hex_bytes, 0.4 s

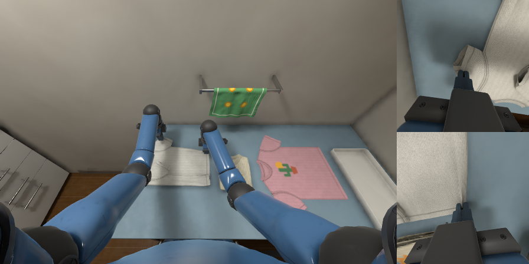R 47 770 468, 0 100 4, 1 -4 100, 4. L -224 746 544, 0 100 3, -1 3 -100, 2. Base. Head 0 52. Camera 791, 0 78 62, 100 0 0

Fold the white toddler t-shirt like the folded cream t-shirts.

7FF7BB79F7078047FFFC98029056889148177FFFFF800800800800800
